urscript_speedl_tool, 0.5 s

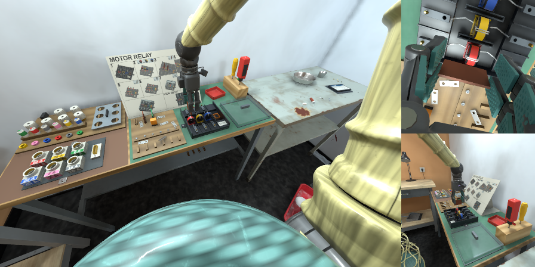R -42 365 517, 0 100 0, 37 1 -93, 59. Camera 482, 0 74 67, 100 0 0

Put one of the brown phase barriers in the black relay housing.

speedl(in_tool([0.039, 0.018, 0.093, 0.00, -0.01, 0.00]), a=5)
rq_move(144)
